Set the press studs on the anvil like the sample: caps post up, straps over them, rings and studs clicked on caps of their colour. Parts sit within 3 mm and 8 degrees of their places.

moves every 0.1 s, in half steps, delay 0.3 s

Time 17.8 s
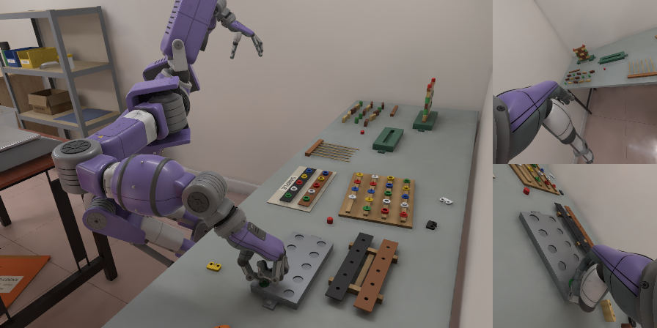C525 R496630390498598482599500488000t517536607i519553608m507544569r490541561e404576424 L492558639500600500401500487096t515512623i521394624m504394625r487393622e415553667

Rm500500502r500500502
hold
Rm500501502
hold
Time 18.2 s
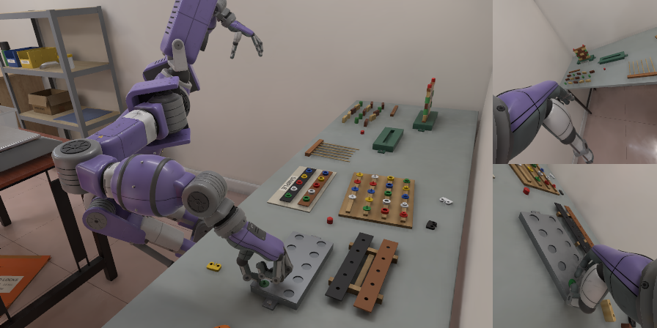C525 R496630389498598482599500488005t517532607i518561608m507543572r490540565e404576424 L492558639500600500401500487096t515512623i521394624m504394625r487393622e415553667

hold
R502490501503500500500
R503478503
R513468516
R526466532
R546472554503500500500e527496489
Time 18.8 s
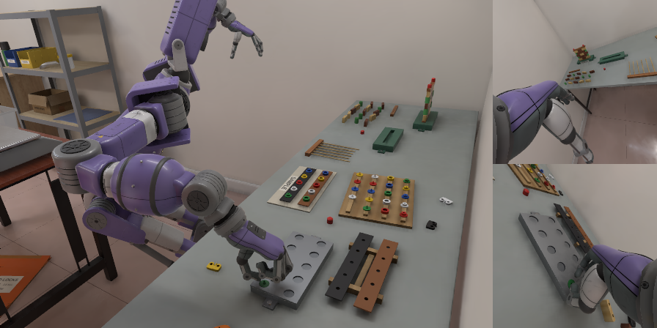C525 R497628390498599484599500488006t517532607i518562608m507544574r490540566e404576424 L492558639500600500401500487096t515512623i521394624m504394625r487393622e415553667

R562484570506500499500
R571492580506500499500
R573498587506500499500
R573500587506500499500
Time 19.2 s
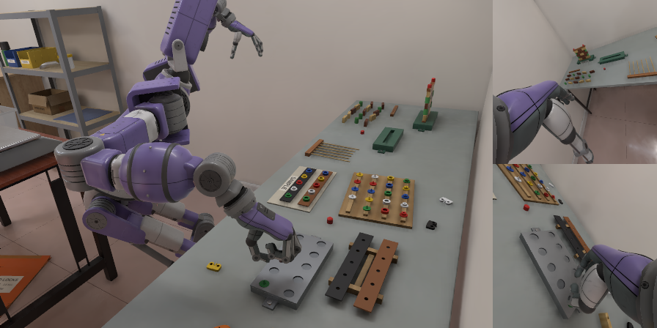C525 R505623399498599485599500487006t517532607i518562608m507544574r490540566e409575422 L492558639500600500401500487096t515512623i521394624m504394625r487393622e415553666

R573498587506500499500e571502484
R576498587507500498500e577506486
R576498587507500498500
R573500587508500499500
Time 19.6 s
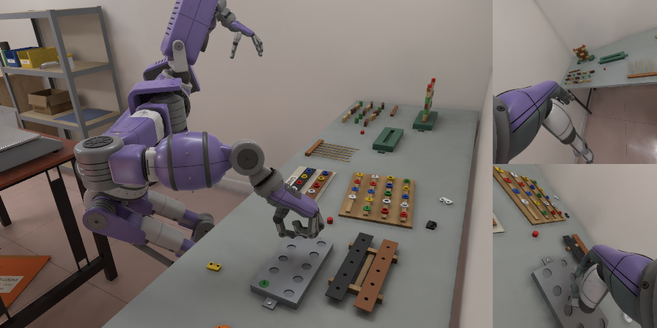C525 R518622415498599488599500487006t517532607i518562608m507544574r490540566e418573419 L492558639500600500401500487096t515512623i521394624m504394625r487393622e415553666

R572500586
R574498586506498499500
R576498587507498498500
R571500583507500498500
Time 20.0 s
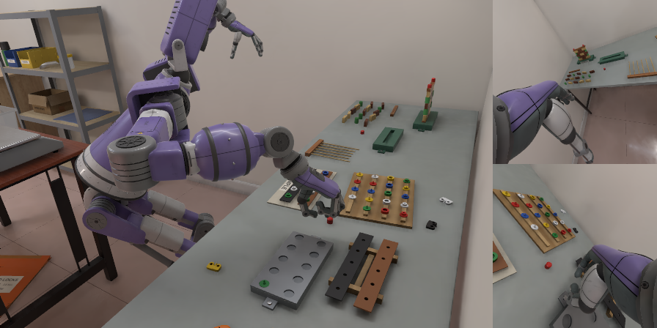C525 R535622435499600494599500487006t517532607i518562608m507544574r490540566e440573417 L492558639500600500401500487096t515512623i521394624m504394625r487393622e415553666

R567502579
R559504570504500498500
R551506561
R540510546503500500500
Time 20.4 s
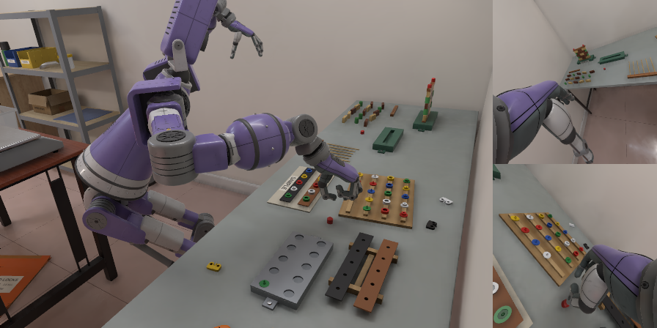C525 R549622452499600498599500488006t517532607i518562608m507544574r490540566e459572420 L492558639500600500401500487096t515512623i521394624m504394625r487393622e415553666

R532510537
R522510524501500498500
R514508517
R506504508
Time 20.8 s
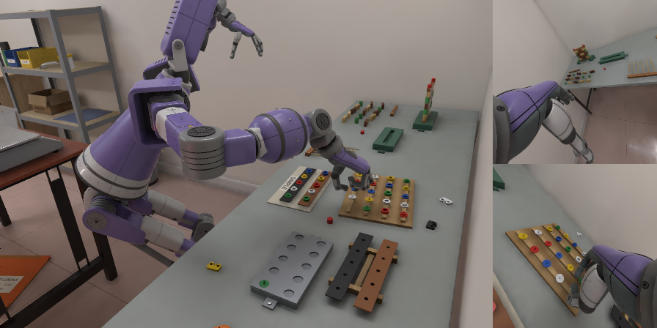C525 R558624462499600500599501488006t517532607i518562608m507544574r490540566e470573425 L492558639500600500401500487096t515512623i521394624m504394625r487393622e415553666

hold
hold
hold
hold
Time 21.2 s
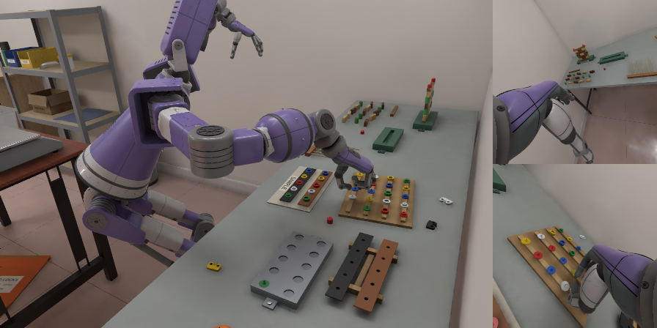C525 R560625465500600500599500488006t517532607i518562608m507544574r490540566e472573426 L492558639500600500401500487096t515512623i521394624m504394625r487393622e415553666

R500508503
R501514506e506494502
R501520508
R502520507
R500520503
R500516500
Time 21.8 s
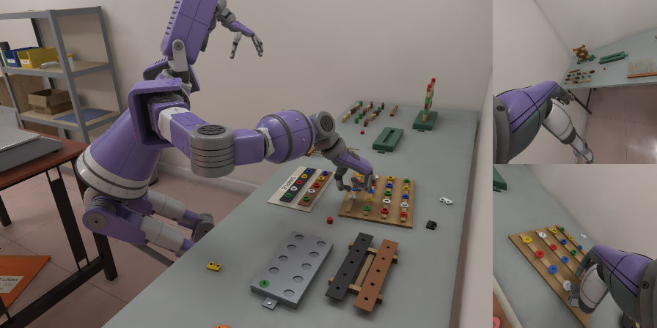C525 R560627466500600500599500488006t517532607i518562608m507544574r490540566e473572426 L492558639500600500401500487096t515512623i521394624m504394625r487393622e415553666

R500508500
R500504500
R500502500
hold
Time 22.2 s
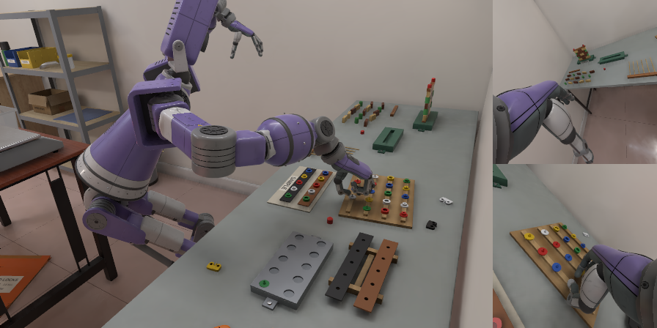C525 R560630466500600500599500488006t517532607i518562608m507544574r490540566e474573427 L492558639500600500401500487096t515512623i521394624m504394625r487393622e415553666

Rt500503499i500498500
Rt500505499i500495500
Rt500505500
Ri500495500
Ri500495500
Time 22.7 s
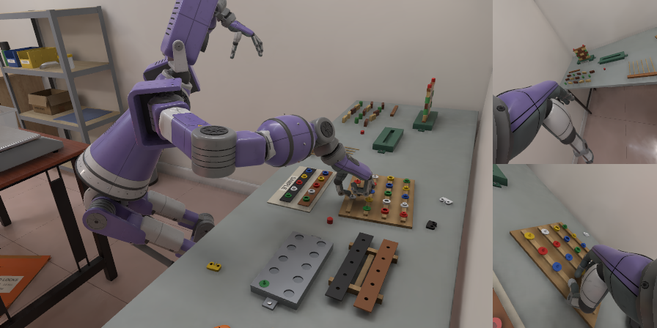C525 R560631466500600500599500488003t517534606i518560608m507544574r490540566e474573427 L492558639500600500401500487096t515512623i521394624m504394625r487393622e415553666

Ri500495500
Rt500502500i500495500
Rt500503500i500497500
Rt500501500i500499500
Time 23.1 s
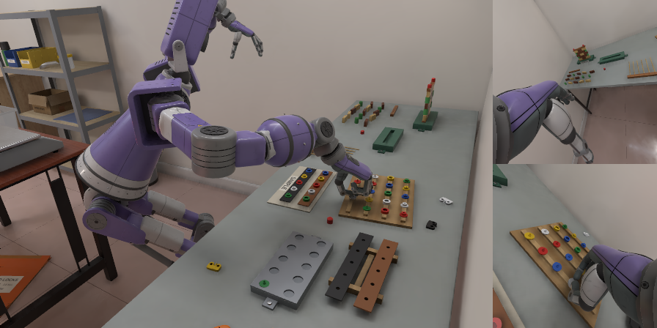C525 R560631466500600500599500488000t517538607i519554608m507544574r490540566e474573427 L492558639500600500401500487096t515512623i521394624m504394625r487393622e415553666

Rt501502498i501498498m500500499r500500499
Rm500500497r500500497
Rt501502498i501497498
Ri500497499m500500497r500500497
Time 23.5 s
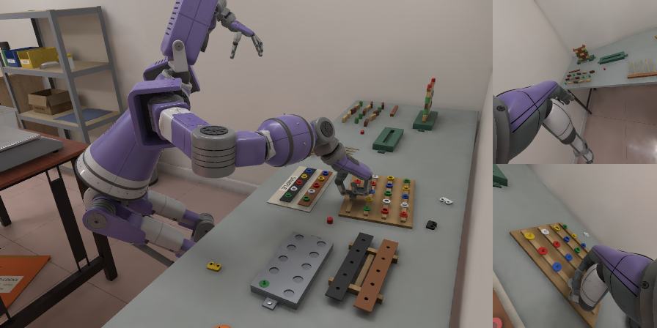C525 R560630466500600500599500488000t517538607i519552608m507544574r490540566e474573427 L492558639500600500401500487096t515512623i521394624m504394625r487393622e415553666

Rm500500497r500501498
R500492500r500501498
R497482497t500503499
R489468488
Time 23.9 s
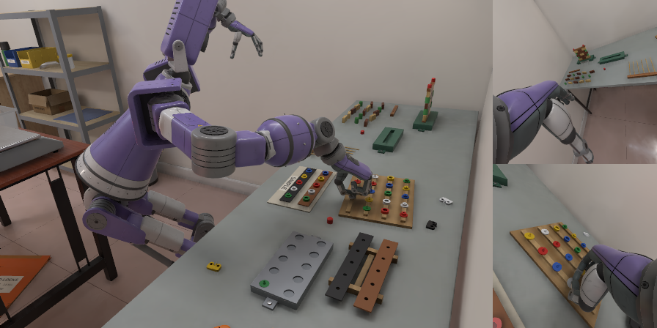C525 R560630466500600500599500488000t518538606i519551608m507544570r490541562e474573427 L492558639500600500401500487096t515512623i521394624m504394625r487393622e415553666

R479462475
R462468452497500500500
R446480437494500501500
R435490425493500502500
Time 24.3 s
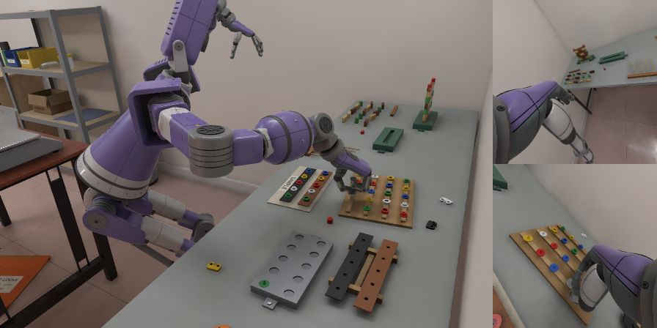C525 R558625464500600500599500488000t518538606i519551608m507544569r490541561e470572425 L492558639500600500401500487096t515512623i521394624m504394625r487393622e415553666

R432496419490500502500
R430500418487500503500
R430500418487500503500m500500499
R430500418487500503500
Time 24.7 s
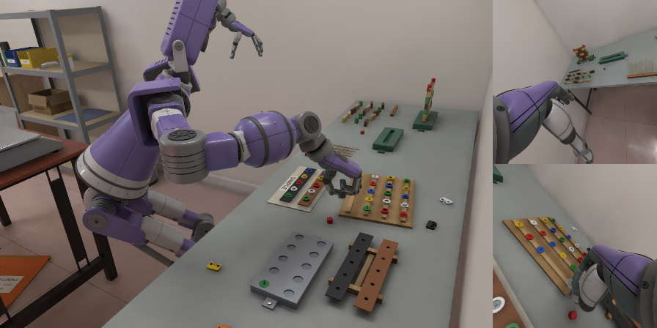C525 R546622449500600495599500488000t518539606i519551608m507544569r490541561e455573419 L492558639500600500401500487096t515512623i521394624m504394625r487393622e415553666

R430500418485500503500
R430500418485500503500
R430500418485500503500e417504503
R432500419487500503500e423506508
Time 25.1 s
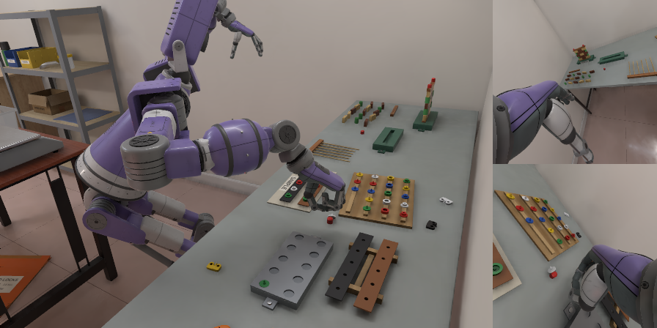C525 R532622432498599485599500488000t517539606i519550607m507544568r490541561e437573417 L492558639500600500401500487096t515512623i521394624m504394625r487393622e415553666

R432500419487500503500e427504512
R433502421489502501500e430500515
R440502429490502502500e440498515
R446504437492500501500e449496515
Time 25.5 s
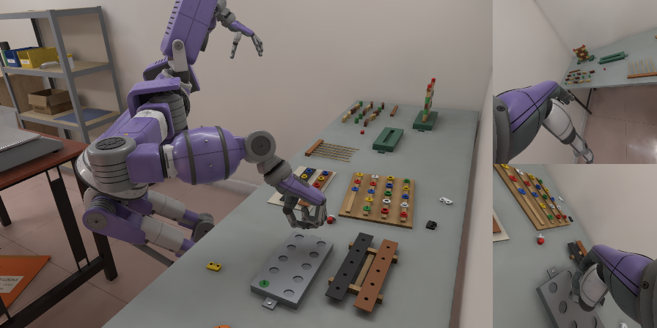C525 R518622415497597476599500488000t517539606i519550607m507544568r490541561e421573419 L492558639500600500401500487096t515512623i521394624m504394625r487393622e415553666

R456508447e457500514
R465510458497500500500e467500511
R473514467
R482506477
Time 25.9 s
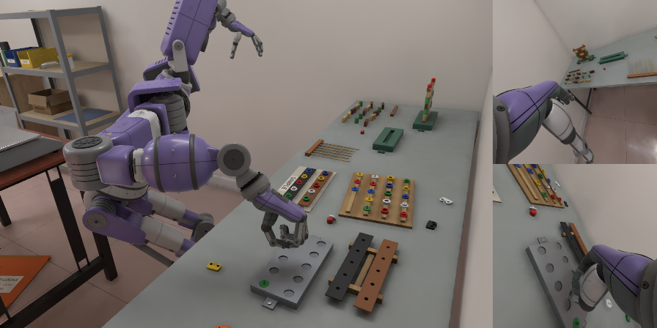C525 R507622403497596471599500488000t517539606i519550607m507544568r490541561e412573421 L492558639500600500401500487096t515512623i521394624m504394625r487393622e415553666

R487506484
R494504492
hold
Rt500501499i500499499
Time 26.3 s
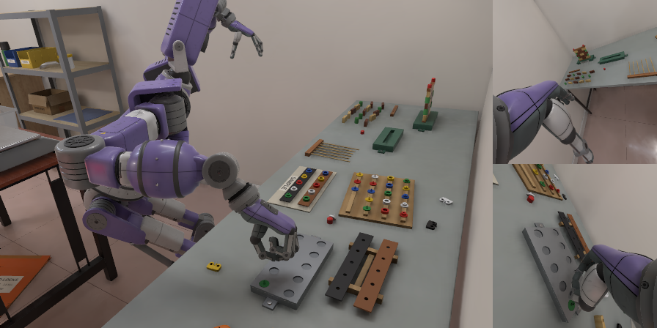C525 R502625397496595470599500488000t517539606i519550607m507544568r490541561e406573423 L492558639500600500401500487096t515512623i521394624m504394625r487393622e415553666

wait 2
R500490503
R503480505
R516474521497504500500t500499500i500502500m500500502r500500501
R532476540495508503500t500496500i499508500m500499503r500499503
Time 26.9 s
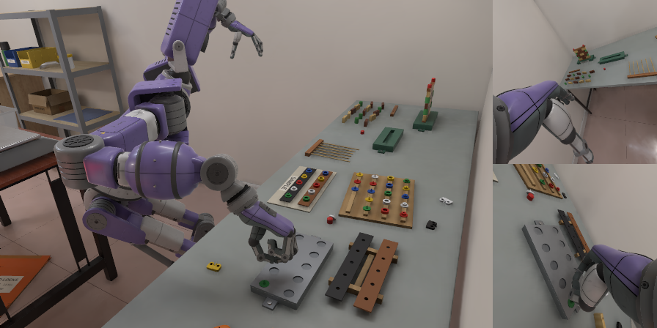C525 R502624396496595470599500488000t517539606i519551607m507544568r490541561e406573423 L492558639500600500401500487096t515512623i521394624m504394625r487393622e415553666

R552482562489516507500t500493501i499511500m499499504r500499505e563498477
R564490577485524508500m499499504e598500473
R568496581480530509500i499505501m500500502e626498475
R565502578478532510500t500499500m500501502
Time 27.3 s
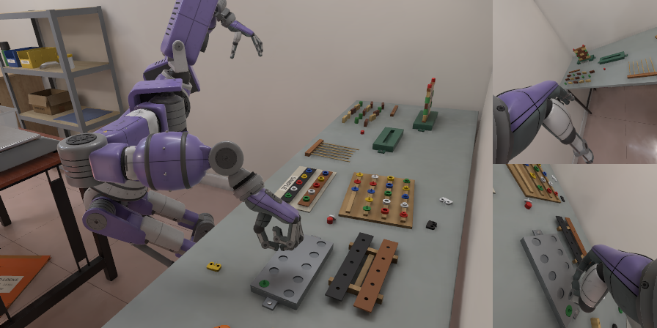C525 R507620403492594467598502482000t517535606i519557607m507543571r490540564e413572421 L492558639500600500401500487096t515512623i521394624m504394625r487393622e415553666

R562500575478532510500
R562500575478532510500
R560502571478532510500
R560502571481532510500
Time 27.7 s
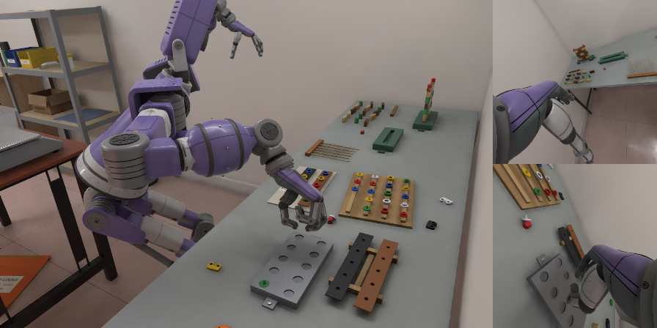C525 R520619419478588457592504461006t517532607i518562608m506543574r490540566e440572417 L492558639500600500401500487096t515512623i521394624m504394625r487393622e415553666

R554502566482528509500
R548502558485524508500e611502554
R543506554485522508500e599478559
R544510553486520507500e594464565
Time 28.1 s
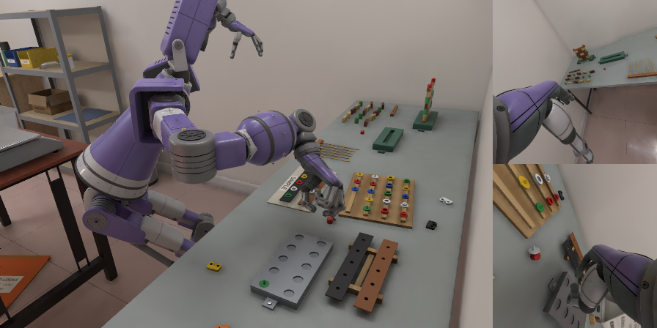C525 R532619433462580452581503441006t517532607i518563608m506544574r490540566e470574425 L492558639500600500401500487096t515512623i521394624m504394625r487393622e415553666

R544516550488518505500e584464571
R538526539491512505500e567476564
R528526529496508502500e546484548
R517528517e527494530
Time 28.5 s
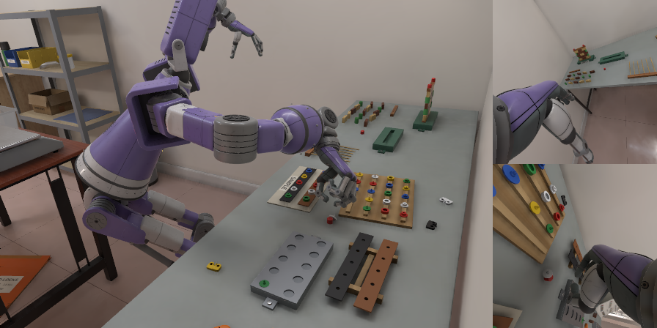C525 R540621444451572451571501430006t517532607i518563608m506544574r490540566e489569438 L492558639500600500401500487096t515512623i521394624m504394625r487393622e415553666

R508520509e514502514
R503510503e505502504
Re502502501
hold
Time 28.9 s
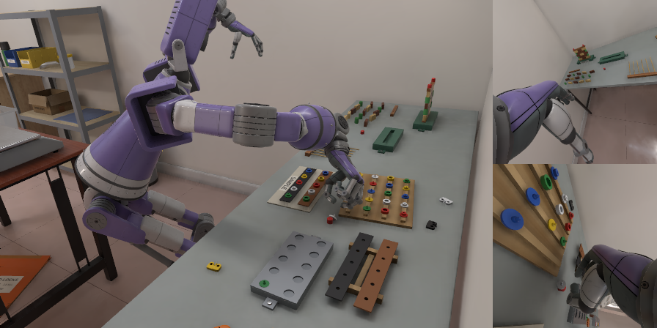C525 R544626448448571452568500427006t517532607i518563608m506544574r490540566e495567445 L492558639500600500401500487096t515512623i521394624m504394625r487393622e415553666

hold
hold
hold
R500500500
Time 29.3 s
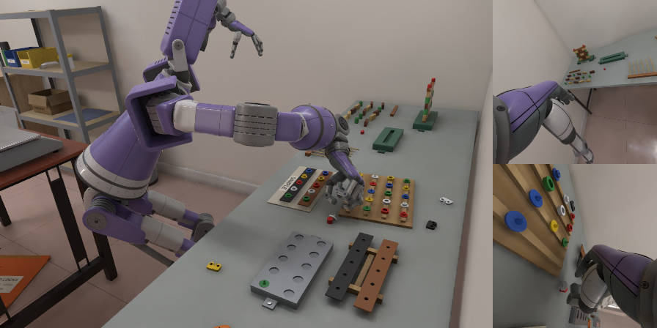C525 R544626448449571452569500427006t517532607i518563608m506544574r490540566e496567445 L492558639500600500401500487096t515512623i521394624m504394625r487393622e415553666

hold
R500502500499500502500
R499508502496496505500
R497516500492490506500
R494522501489486509500
R494524501489484509500
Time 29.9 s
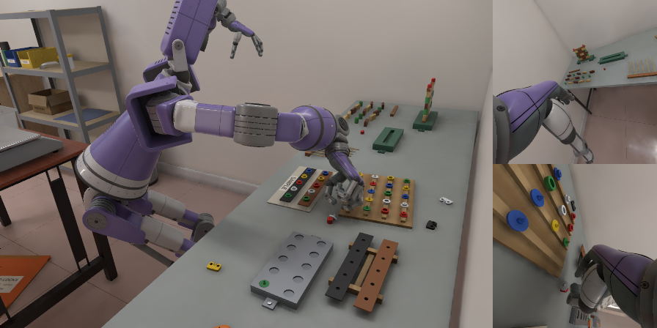C525 R544627448448570451569500428006t517532607i518563608m506544574r490540566e496567446 L492558639500600500401500487096t515512623i521394624m504394625r487393622e415553666

R494518498492490506500
R495512493
R495508493
R495506493
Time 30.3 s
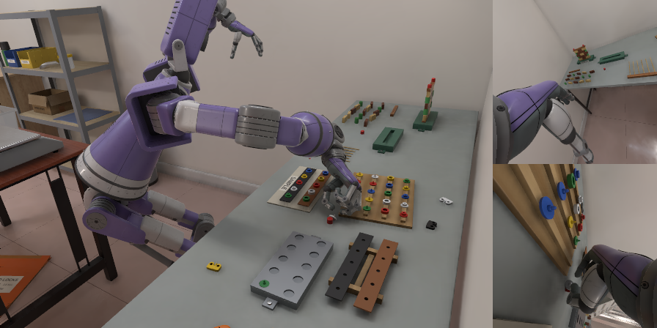C525 R543631448450563441576500435006t517532607i518563608m506544574r490540566e497569447 L492558639500600500401500487096t515512623i521394624m504394625r487393622e415553666

hold
hold
R500500500
Rt500503500i500497500
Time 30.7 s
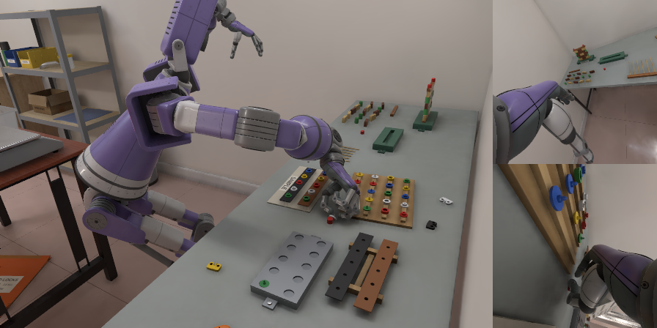C525 R542632447449563441576500435006t517532607i518563608m506544574r490540566e497570446 L492558639500600500401500487096t515512623i521394624m504394625r487393622e415553666

Rt500505500i500495500
hold
Ri500495500
Ri500495500
Rt500501500i501495500
Rt500502500i500495499
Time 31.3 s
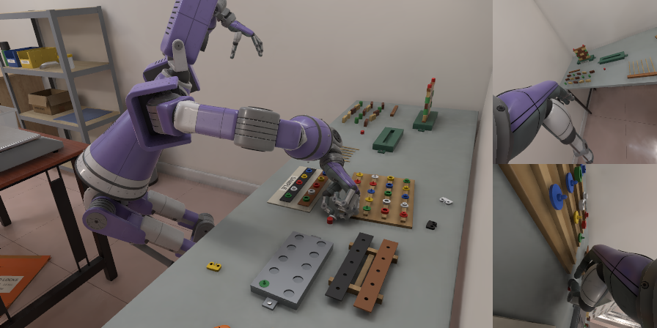C525 R542632446449563441576500435000t517536607i518558608m506544574r490540566e497570446 L492558639500600500401500487096t515512623i521394624m504394625r487393622e415553666

Rt500502500i500497499
Rt500504500i500498499
Rt500504500
Rt500500499
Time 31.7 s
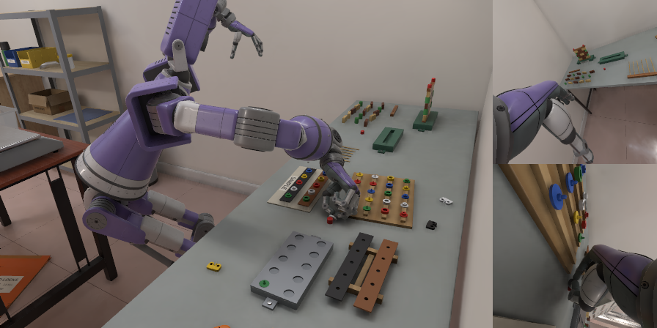C525 R542632446449563441576500435000t517538607i519553608m506544574r490540566e497570446 L492558639500600500401500487096t515512623i521394624m504394625r487393622e415553666

Rt501501498i501497498m500500498r500500498
Rm500500497r500500497
Rt501502499i501497499m500500497
R500492500i500497499m500500497r500500497
